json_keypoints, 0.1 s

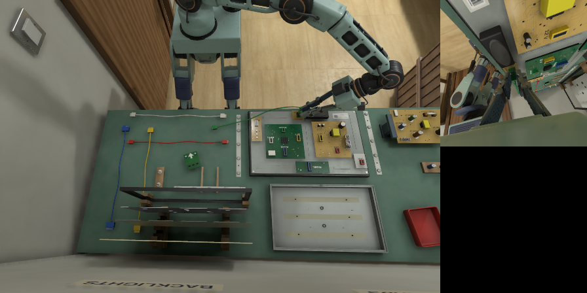R 343 423 69, 2 -68 -73, 100 -3 6, 15. Base. Camera 808 148 880, -36 -6 -93, -3 100 -5
{"arm": {"points": [340.4, 504.4, 156.8, 326.0, 423.1, 68.1, 360.6, 422.2, 70.1]}, "base": [0.0, 0.0, 0.000]}

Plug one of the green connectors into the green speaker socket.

{"arm": {"points": [340.4, 502.7, 153.3, 329.5, 421.6, 64.4, 357.0, 420.8, 66.1]}, "base": [0.2, -0.1, 0.000]}
